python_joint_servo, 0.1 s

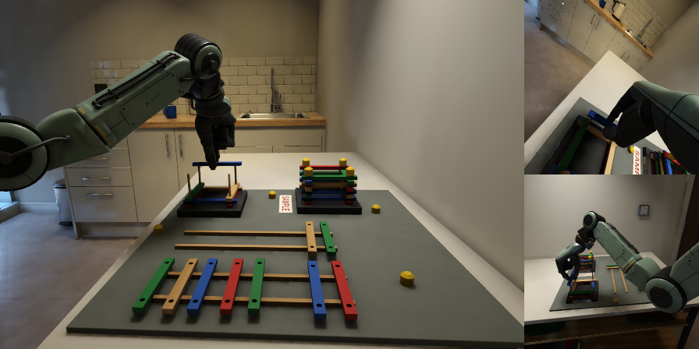R joints -34 23 97 26 -93 -40, 505 409 110, 1 0 -100, 15 99 0, 1, tips 19 43 148, 21 71 149, 8 54 76, -14 51 67. Torso joints 690. Base. Camera 605 -366 284, 2 96 -26, 100 -3 -2
arm.servo_j([-0.590, 0.410, 1.699, 0.457, -1.623, -0.699])
arm.gripper.move(0.001)
arm.move_thumb(0.019, 0.043, 0.148)
arm.move_index(0.021, 0.071, 0.149)
arm.move_middle(0.008, 0.054, 0.076)
arm.move_ring(-0.014, 0.051, 0.067)
torso.move(0.690)
base.move(0.000, 0.000, 0.000)

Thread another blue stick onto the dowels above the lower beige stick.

arm.servo_j([-0.591, 0.407, 1.701, 0.457, -1.621, -0.700])
arm.gripper.move(0.000)
arm.move_thumb(0.020, 0.052, 0.145)
arm.move_index(0.023, 0.062, 0.147)
arm.move_middle(0.008, 0.054, 0.077)
arm.move_ring(-0.013, 0.051, 0.068)
